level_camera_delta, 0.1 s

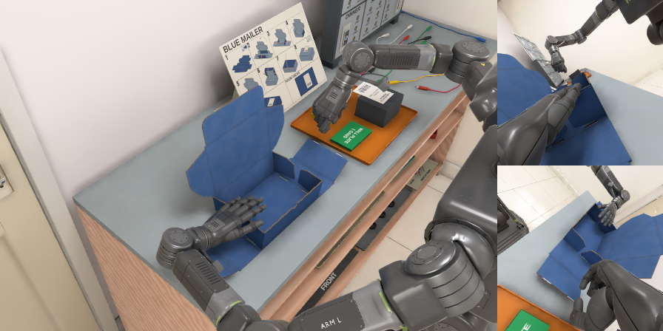R 240 835 1031, 3 97 24, -67 20 -72, 7, tips 18 31 106, 18 62 108, 6 44 74, -10 40 66, -21 40 59. L -12 940 703, 40 87 29, -57 48 -67, 30, tips 57 -103 73, 27 -143 97, 4 -154 102, -18 -145 97, -40 -124 83. Base. Camera 952, 0 69 72, 100 0 0

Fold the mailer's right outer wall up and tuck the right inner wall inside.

R539495538501502489501t500500500i500500500m500500500r500500500l500499501 L501510498499500501504t502504504i500500500r500500500l499500501 B500500500
